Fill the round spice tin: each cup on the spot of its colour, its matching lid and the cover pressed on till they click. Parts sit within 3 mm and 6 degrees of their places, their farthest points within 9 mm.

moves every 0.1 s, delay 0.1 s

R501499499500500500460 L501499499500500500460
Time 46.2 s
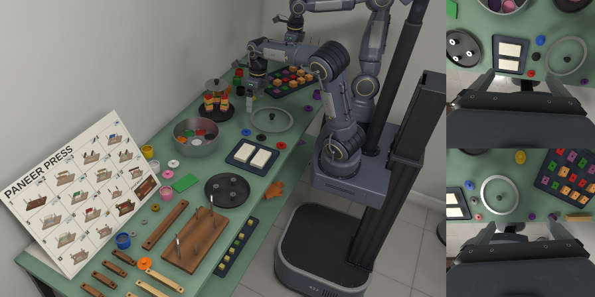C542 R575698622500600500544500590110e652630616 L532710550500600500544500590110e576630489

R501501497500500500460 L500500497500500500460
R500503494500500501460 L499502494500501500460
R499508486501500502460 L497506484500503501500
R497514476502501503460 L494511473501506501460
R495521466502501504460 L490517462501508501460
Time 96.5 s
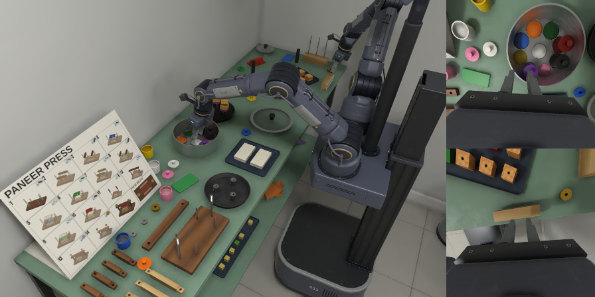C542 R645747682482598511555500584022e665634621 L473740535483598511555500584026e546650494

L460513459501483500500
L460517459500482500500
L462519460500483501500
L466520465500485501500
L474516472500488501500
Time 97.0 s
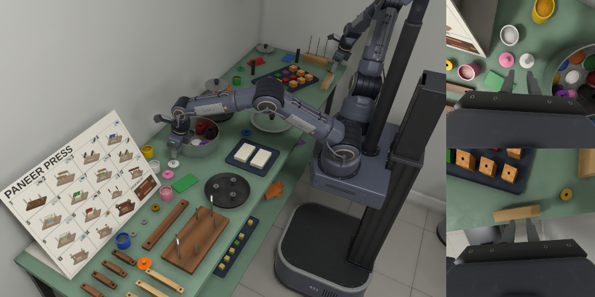C542 R645747682482598511555500584022e665634621 L453749515480598506527500596026e536662492

L483510482500492500500
L491504489500495500500
L497501496
hold
hold
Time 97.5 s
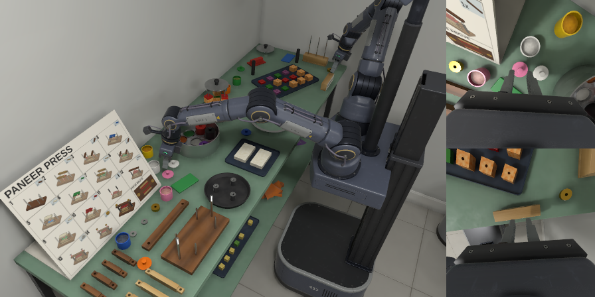C542 R645747682482598511555500584022e665634621 L446753508480598504517500599026e531671492

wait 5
L501499500
hold
hold
hold
L501507499
L500515499
L501522499
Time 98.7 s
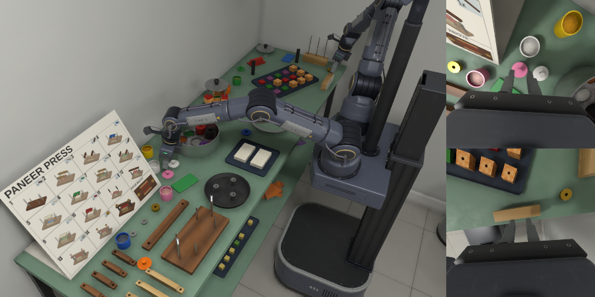C542 R645747682482598511555500584022e665634621 L446755508480598504517500599026e531671492

L500522499
L501520499
L501514499500500501474
L501508499
L501504499
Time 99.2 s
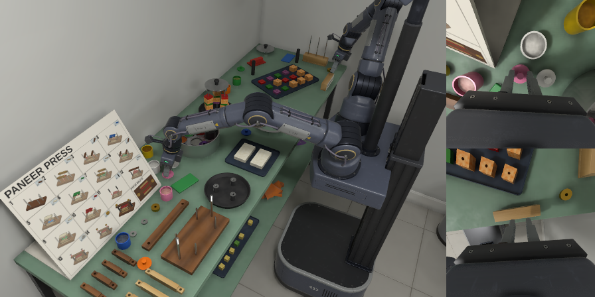C542 R645747682482598511555500584022e665634621 L446764508479598504517500599026e529676492

L500501500
L501500500
hold
hold
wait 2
L501495500
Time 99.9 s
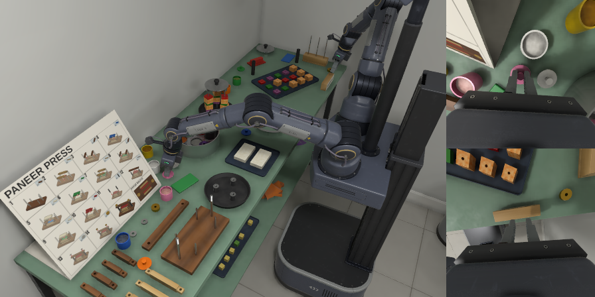C542 R645747682482598511555500584022e665634621 L446765508479598504517500599013e529676492

L501489499
L501476498e503491496
L501466496e506487494
L501461486
L502466476
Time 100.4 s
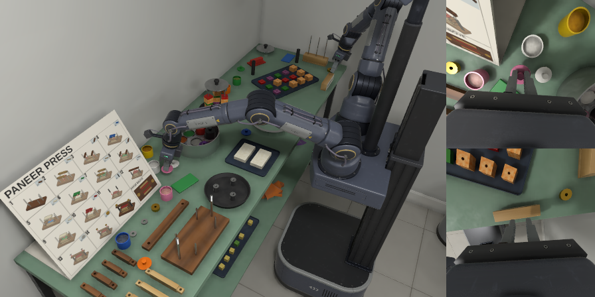C542 R645747682482598511555500584022e665634621 L446755507479598504517500599013e531672490

L503475460
L504487451
L504497451
L504501457
L503502471
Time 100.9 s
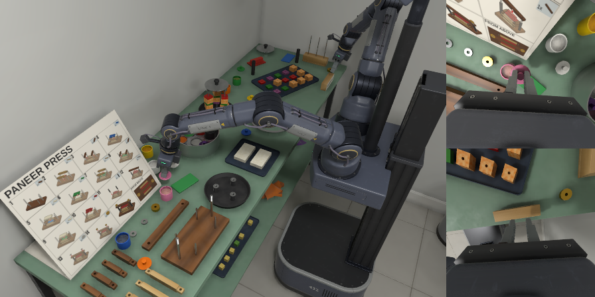C542 R645746682482598511555500584022e665634621 L448747486479598504517500599013e535667481

L502501484
hold
L501499498
hold
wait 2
L501507499
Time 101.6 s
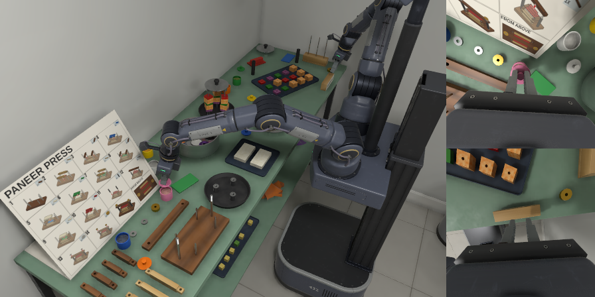C542 R645746682482598511555500584022e665634621 L448747480479598504517500599013e536667477

L501514499
L501519498
L500517499
L501514499
L501510500
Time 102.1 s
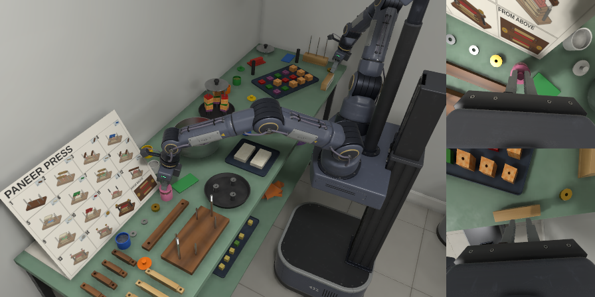C542 R645746682482598511555500584022e665634621 L448755480479598504517500599013e534670476

L502510500
L502511500
L502512500
L503517500
L503521500
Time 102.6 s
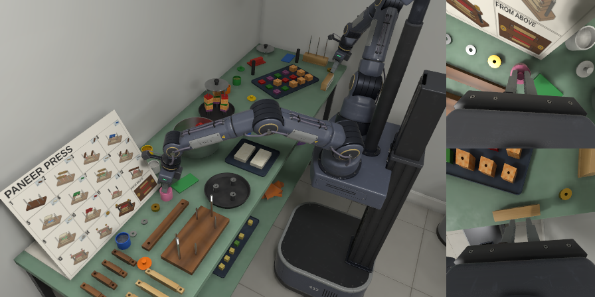C542 R645747682482598511555500584022e665634621 L448757480478597504517500599013e533671476

L504523500
L504524500
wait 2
L504520500
L504514500
L504500500
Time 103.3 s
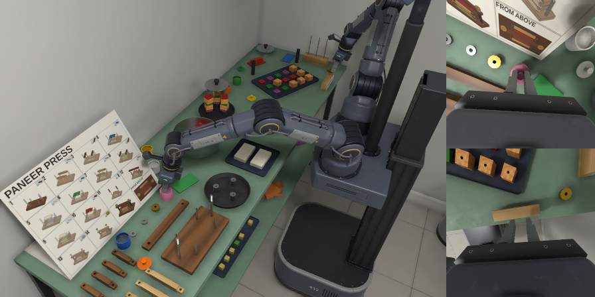C542 R645747682482598511555500584022e665634621 L448758480476597504517500599013e534671476

L505484502
L506466508
L510456516
L517463527
L522474538
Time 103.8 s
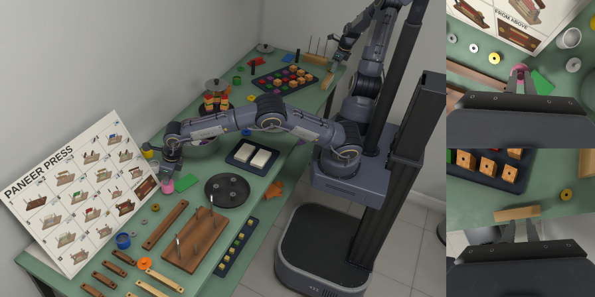C542 R645746682483598511555500584022e665634621 L450747483479598504517500599013e537665477

L525482545
L527485548
L528486550
L528488550
L529491551
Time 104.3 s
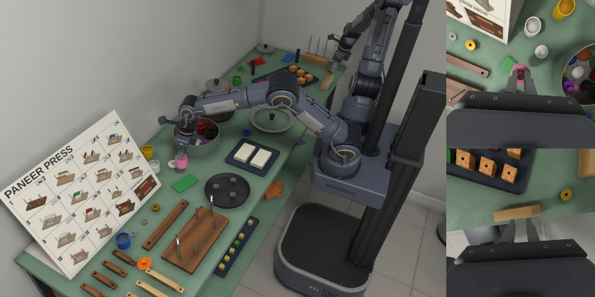C542 R645746682483598511555500584022e665634621 L463737506479598504517500599013e546651485

L528495550
L529498552
L529500552
L529502551e504496520
L527502548
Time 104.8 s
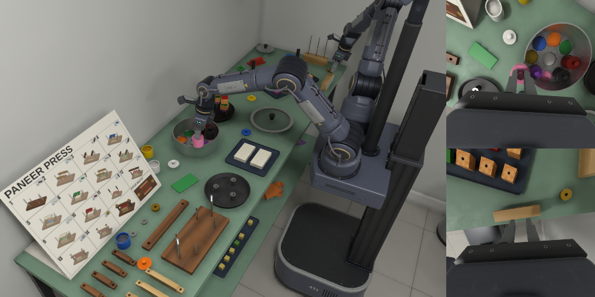C542 R645747682482598511555500584022e665634621 L477735533479598503517500599013e552645496

L524502543
L520502535
L513501522
L508500512
L503499504
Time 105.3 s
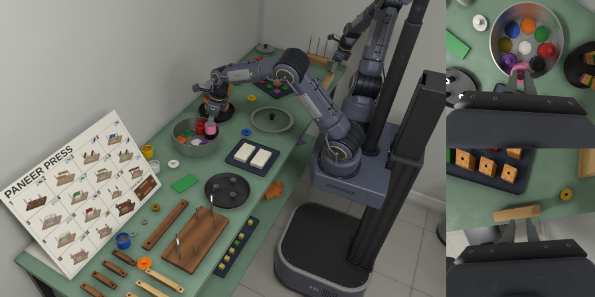C542 R645747682482598511555500584022e665633621 L488736553479598503517500599013e554644505

hold
hold
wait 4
L500500498
hold
hold
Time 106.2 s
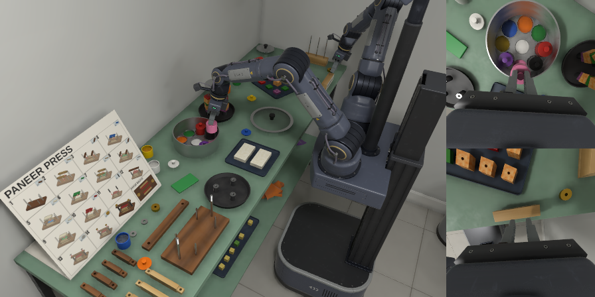C542 R645747682482598511555500584022e665633621 L488736554479598504517500599013e554644506

hold
L501508499
L501517499
L500527499
L500531499
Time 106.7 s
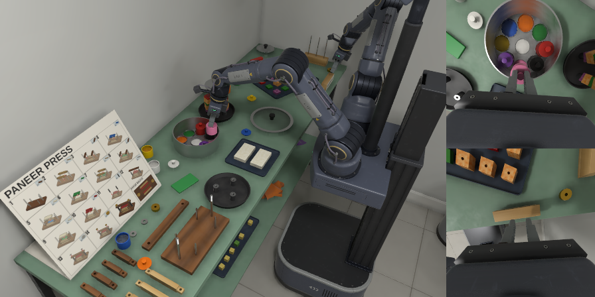C542 R645747682482598511555500584022e665633621 L488740554479598504517500599013e553645506

L501531499
L501525499500500500500
L501518498
L501513498
L500508499
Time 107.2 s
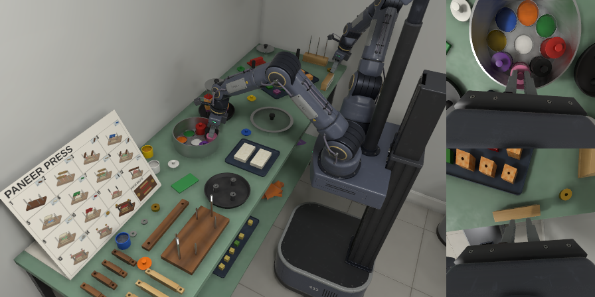C542 R645747682482598511555500584022e665633621 L488754554479598503517500599013e548650510

L500506499
L500503499
hold
hold
L500499499
hold
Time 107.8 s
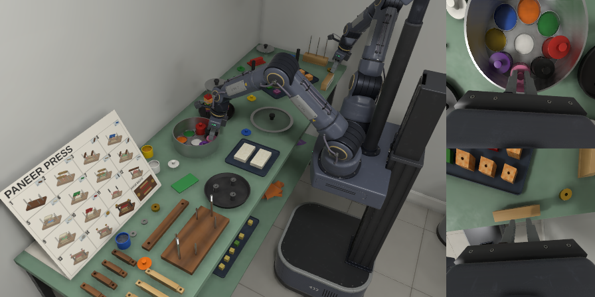C542 R645747682482598511555500584022e665633621 L488757554479598503517500599013e547651511

hold
hold
L501500499500500500510
L501500499500500500509
hold
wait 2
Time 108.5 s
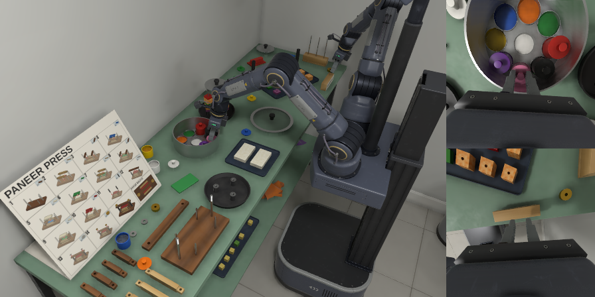C542 R645747682482598511555500584022e665633621 L488757554479598503517500599023e547651511

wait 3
L500496499
L500492499500500500504
L501480500
L503470500
L508466503500500501500
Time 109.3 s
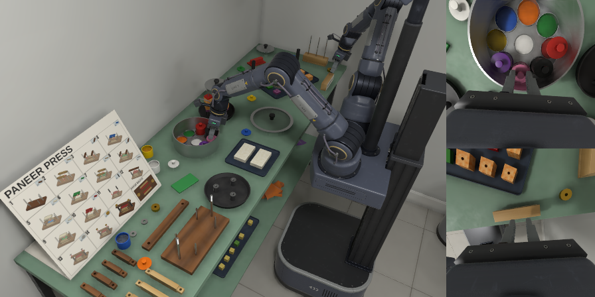C542 R645747682482598511555500584022e665633621 L488753554480598503517500599022e548650510

L516470507501500502500
L527481514501500503500
L536493519501500504500
L544505524500500505500
L546512525501500505500
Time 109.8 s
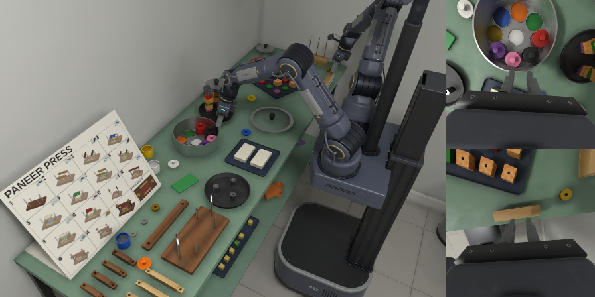C542 R645747682482598511555500584022e665633621 L499741560475597504517500599026e558641509

L545516524501500505500
L544519523501500505500
L538518520501500504500
L531515516501500503500
L521509509501500502500
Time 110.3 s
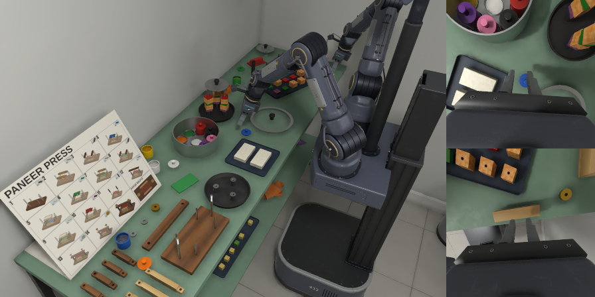C542 R645747682482598511555500584022e665633621 L521749573467594506517500599026e570638523

L512505505
L505502502500500501500
hold
hold
L500499498
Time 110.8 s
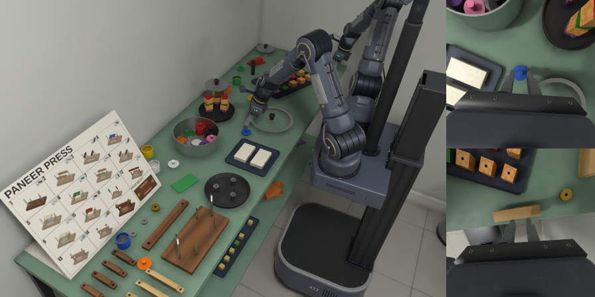C542 R645747682482598511555500584022e665633621 L527752576464593506517500599026e574638528

hold
hold
hold
L500507499
L500515499
L500522498
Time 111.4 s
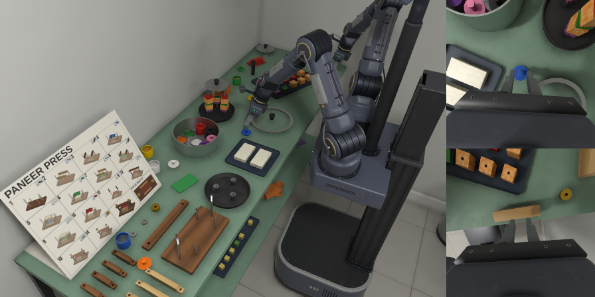C542 R645747682482598511555500584022e665633621 L527753576464593506517500599026e574639529

L500522498
L500520498
L501514499501500500474
L501508499
L500504499
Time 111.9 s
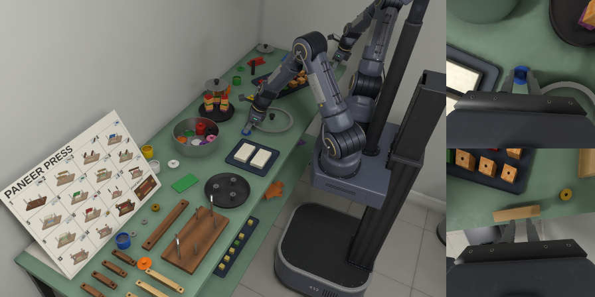C542 R645747682482598511555500584022e665633621 L526764576465593506517500599026e573644537

hold
hold
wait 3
L500497499
L500491498
L500480496
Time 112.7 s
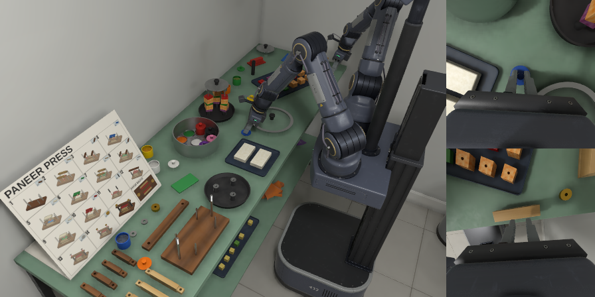C542 R645747682482598511555500584022e665633621 L526764576464593506517500599014e573644537

L500471492500499500500e499485473
L500468482500498500500e501482466
L498470470500497500500e504482463
L497476457500496500500
L495483449500495500500
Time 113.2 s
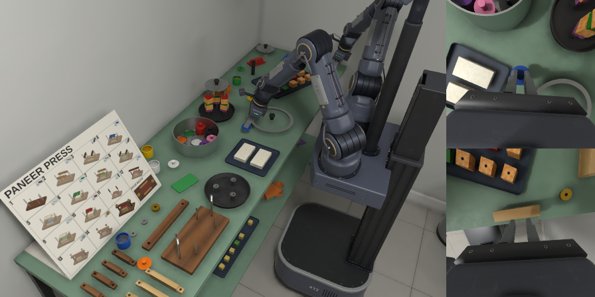C542 R645747682482598511555500584022e665633621 L526751569464593506514500599014e574636523

L495489443500494500500
L495493442499494500500
L495497443499494500500
L496500444500494500500
L497501450500495500500
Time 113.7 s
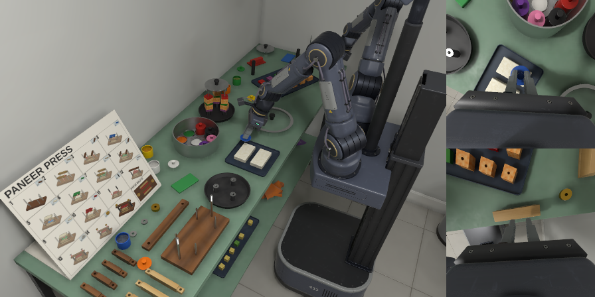C542 R645747682482598511555500584022e665634621 L523746541464593502505500600014e577630504

L497501458500496500500
L498500473499497500500
L499500485
L500500494
hold
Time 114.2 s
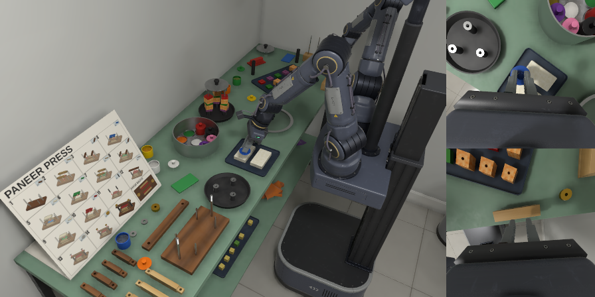C542 R645747682482598511555500584022e665634621 L522746523464593499498500600014e579629494

hold
hold
B499501497
B498505487
B496511473
L500499498 B494518458
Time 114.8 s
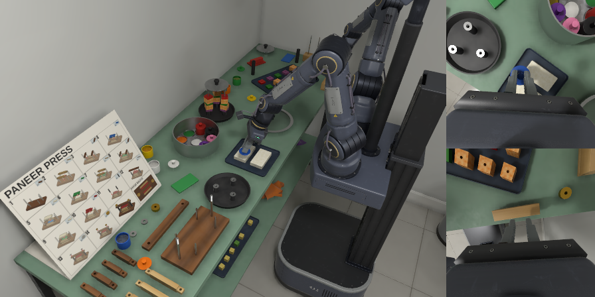C542 R647747681483598511556500583022e666634620 L522747524464593499500501600014e579629494

B493523446
B492527435
B491529429
B490531424
B490531423
